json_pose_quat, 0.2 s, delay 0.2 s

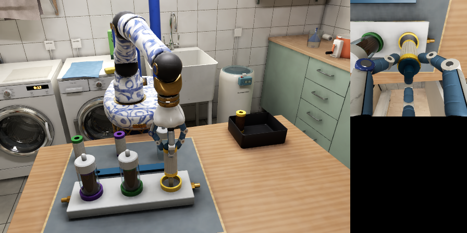R 624 133 1048, 0 -1 -100, 51 86 0, 36, tips 0 -26 146, 24 13 146, -21 12 145. Base. Camera 1278 70 1507, -88 11 -47, 13 99 -2
{"arm": {"position": [0.624, 0.133, 1.048], "rotation": [0.003, 0.263, 0.965, -0.003], "gripper": 0.036, "thumb": [0.000, -0.026, 0.146], "index": [0.024, 0.013, 0.146], "middle": [-0.021, 0.012, 0.145]}, "base": [0.000, 0.000, 0.000]}

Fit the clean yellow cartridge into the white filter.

{"arm": {"position": [0.626, 0.132, 1.039], "rotation": [0.004, 0.263, 0.965, -0.002], "gripper": 0.021, "thumb": [0.000, -0.014, 0.141], "index": [0.007, 0.002, 0.138], "middle": [-0.008, 0.005, 0.139]}}
